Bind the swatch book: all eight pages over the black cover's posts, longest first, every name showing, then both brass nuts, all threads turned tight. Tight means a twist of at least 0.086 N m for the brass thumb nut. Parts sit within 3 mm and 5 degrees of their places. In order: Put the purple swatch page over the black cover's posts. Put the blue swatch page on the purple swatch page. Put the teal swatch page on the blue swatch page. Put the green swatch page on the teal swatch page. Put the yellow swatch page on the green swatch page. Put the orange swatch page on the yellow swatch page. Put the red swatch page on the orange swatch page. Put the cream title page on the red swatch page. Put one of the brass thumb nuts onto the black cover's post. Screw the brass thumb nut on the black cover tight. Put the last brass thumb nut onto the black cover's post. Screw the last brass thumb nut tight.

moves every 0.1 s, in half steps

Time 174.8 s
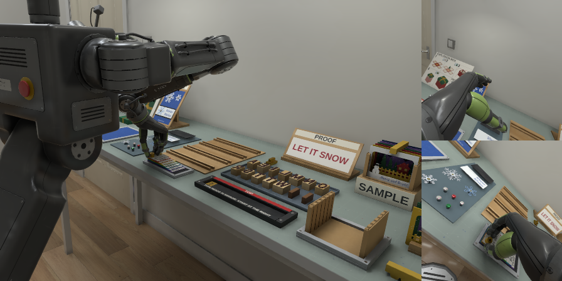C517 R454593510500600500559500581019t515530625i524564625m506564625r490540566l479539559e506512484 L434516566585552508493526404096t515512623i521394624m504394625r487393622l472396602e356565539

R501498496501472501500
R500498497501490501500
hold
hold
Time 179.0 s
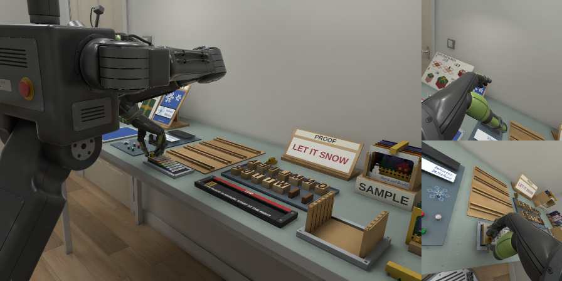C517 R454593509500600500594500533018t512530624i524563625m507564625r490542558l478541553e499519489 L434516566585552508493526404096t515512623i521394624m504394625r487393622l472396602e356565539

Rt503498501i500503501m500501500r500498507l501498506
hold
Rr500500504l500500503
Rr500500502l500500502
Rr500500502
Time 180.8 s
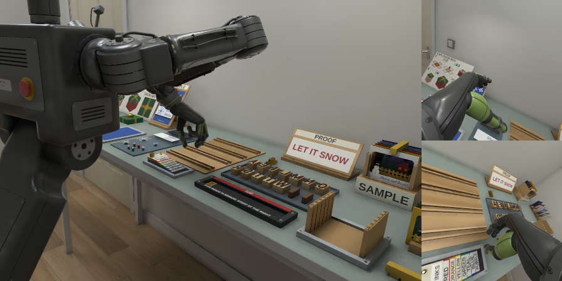C517 R490580497499600500600501508022t514528625i524566626m507566625r490541566l478540559e524500461 L435516566585552508493526404096t515512623i521394624m504394625r487393622l472396602e356565539

R600484456499520499500
R594484450500520500500
R593486443500522500500
R590484437500522497500
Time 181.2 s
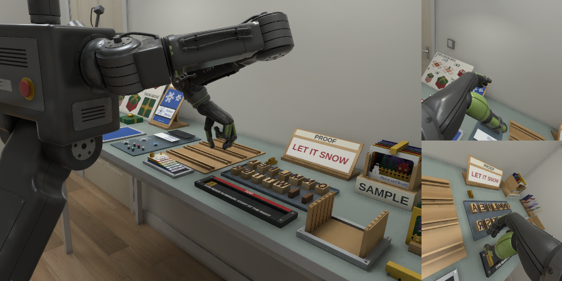C517 R511577486499600500600501493022t514528625i524566626m507566625r490541566l478540559e533500436 L435516566585552508493526404096t515512623i521394624m504394625r487393622l472396602e356565539

R584484434500522497500
R580484427499522499500
R576484423500522500500
R572484422500522500500
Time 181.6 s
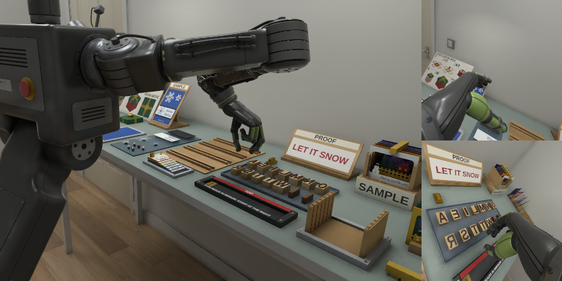C517 R530574471499600500597501476022t514528625i524566626m507566625r490541566l478540559e535505410 L435516566585552508493526404096t515512623i521394624m504394625r487393622l472396602e356565539

R569484419499522499500
R567484418500522497500
R567484415500522497500
R566486413499520499500
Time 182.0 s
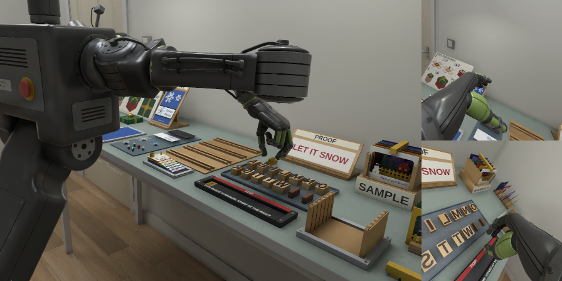C517 R545571453499600500592501461022t514528625i524566626m507566625r490541566l478540559e529516387 L435516566585552508493526404096t515512623i521394624m504394625r487393622l472396602e356565539

R563486413499520499500e460540427
R560486411500520497500
R557490408499520499500
R555492408500518500500
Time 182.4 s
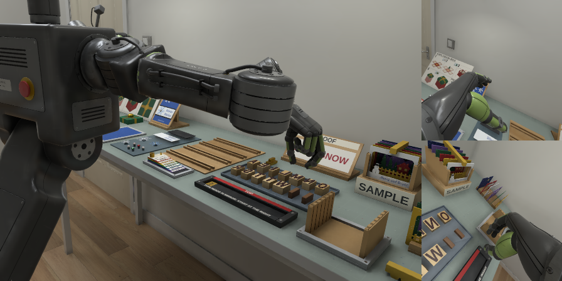C517 R559569433499600500585501447022t514528625i524566626m507566625r490541566l478540559e519524372 L435516566585552508493526404096t515512623i521394624m504394625r487393622l472396602e356565539

R552492408500518500500
R549494405499518499500
R548496404500516497500
R545496404500516497500
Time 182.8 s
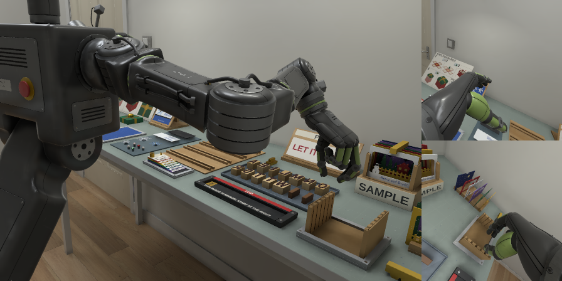C517 R570568412499600500578501437022t514528625i524566626m507566625r490541566l478540559e510528363 L435516565585552508493526404096t515512623i521394624m504394625r487393622l472396602e355565539

R545496401499516499500
R542498401499516499500e474508480
R542500401499516499500e479508485
R542500401499514499500e483508489
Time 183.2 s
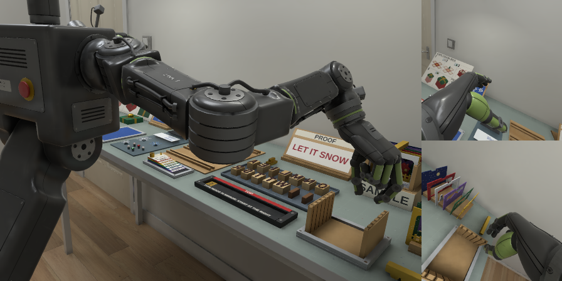C517 R580568390499600500569501428022t514528625i524566626m507566625r490541566l478540559e505529359 L435516565585552508493526404096t515512623i521394624m504394625r487393622l472396602e356565539

R542498401500514497500e491504494
R543498402500516497500e499498499
R542502404499516499500e507496504
R538524414499514499500e509498506
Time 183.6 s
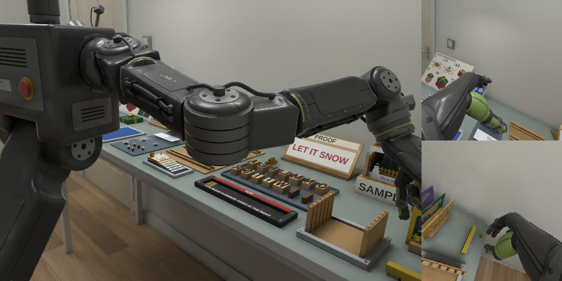C517 R590569368499600500561501421022t514528625i524566626m507566625r490541566l478540559e504529358 L435516565585552508493526404096t515512623i521394624m504394625r487393622l472396602e355565539

R531550429499510499500e511504508
R518570459499506499500e507508507
R507578487e503512506
R500566500
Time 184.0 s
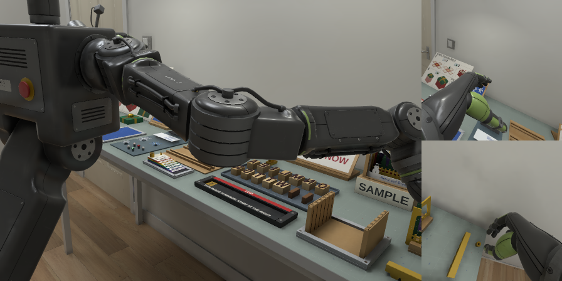C517 R594583358499600500557500418022t514528625i524566626m507566625r490541566l478540559e505531360 L435516565585552508493526404096t515512623i521394624m504394625r487393622l472396602e355565539

R497546503
R497528503
R499516501
R499510501
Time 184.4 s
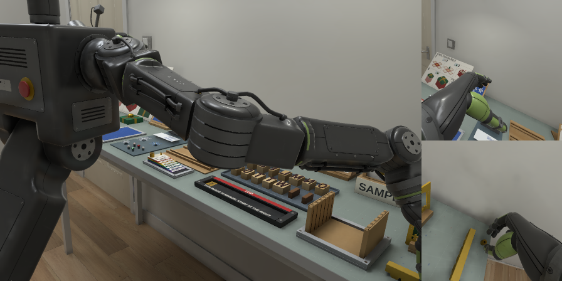C517 R594591358500600500557500418022t514528625i524566626m507566625r490541566l478540559e506531360 L435516565585552508493526404096t515512623i521394624m504394625r487393622l472396602e355565539

R499506501
R499502501
hold
hold
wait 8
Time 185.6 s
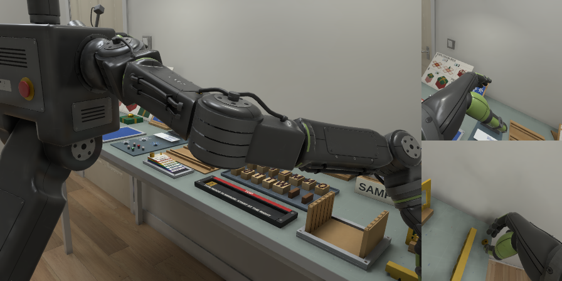C517 R594592358500600500557500418022t514528625i524566626m507566625r490541566l478540559e506531361 L435516565585552508493526404096t515512623i521394624m504394625r487393622l472396602e355565539

R496498504
hold
hold
R497496500
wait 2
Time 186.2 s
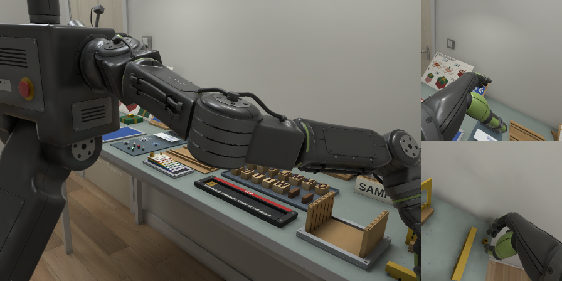C517 R594592358500600500557500418022t514528625i524566626m507566625r490541566l478540559e506531360 L435516565585552508493526404096t515512623i521394624m504394625r487393622l472396602e355565539

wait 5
R497502500
R497506497
R497508497e499510501
R497508497
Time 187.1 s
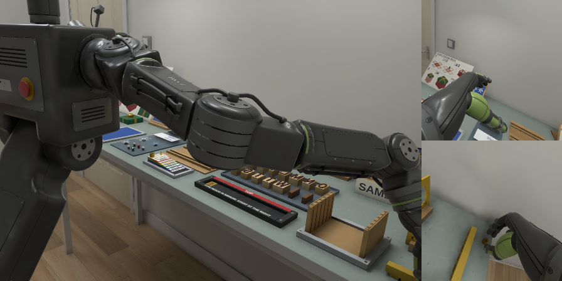C517 R594594358500600500557500418022t514528625i524566626m507566625r490541566l478540559e505532360 L435516565585552508493526404096t515512623i521394624m504394625r487393622l472396602e355565539

R497508497
R497508497
R497508497
R497506500
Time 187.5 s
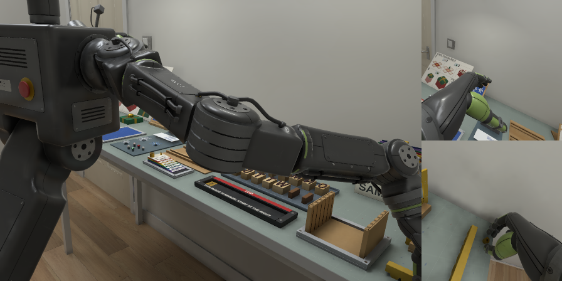C517 R594596357500600500557500418022t514528625i524566626m507566625r490541566l478540559e505533360 L435516565585552508493526404096t515512623i521394624m504394625r487393622l472396602e355565539

R499506501
R499506501
R499506501
R499506501
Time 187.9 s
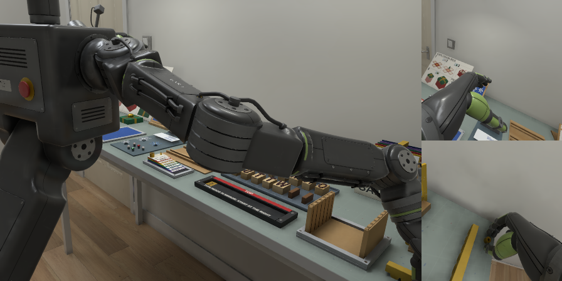C517 R593598357500600500557500418022t514528625i524566626m507566625r490541566l478540559e506533361 L435516565585552508493526404096t515512623i521394624m504394625r487393622l472396602e355565539

R499506501
R497504500
hold
hold
